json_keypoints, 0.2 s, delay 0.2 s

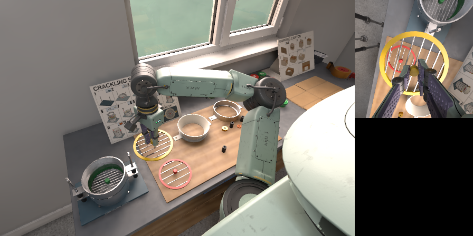R 588 85 234, 0 -1 -100, 95 33 0, 16. Base. Camera 180 211 736, 64 -35 -69, -48 -88 0
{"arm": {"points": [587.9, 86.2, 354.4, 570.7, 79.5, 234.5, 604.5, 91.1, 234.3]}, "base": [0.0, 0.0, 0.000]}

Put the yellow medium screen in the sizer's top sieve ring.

{"arm": {"points": [601.4, 189.2, 362.4, 588.4, 184.6, 242.4, 615.0, 193.5, 242.4]}}
